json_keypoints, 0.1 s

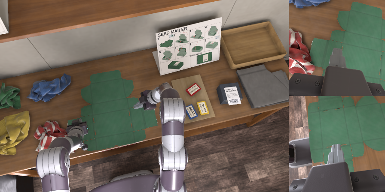R 499 -148 210, 7 63 -77, 100 -4 6, 0. L 491 164 201, 64 0 -77, 0 -100 0, 0. Base. Camera 95 -93 1390, 36 -9 -93, -24 -97 0
{"right": {"points": [490.8, -223.8, 302.8, 489.4, -147.8, 209.4, 509.3, -148.6, 210.6]}, "left": {"points": [414.3, 163.5, 293.8, 490.5, 153.6, 201.0, 490.6, 173.6, 201.1]}, "base": [0.0, 0.0, 0.000]}

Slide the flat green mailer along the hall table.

{"right": {"points": [485.5, -231.4, 299.7, 476.6, -157.5, 205.0, 496.6, -157.4, 205.3]}, "left": {"points": [414.3, 163.4, 293.8, 490.4, 153.5, 201.0, 490.5, 173.7, 201.1]}}
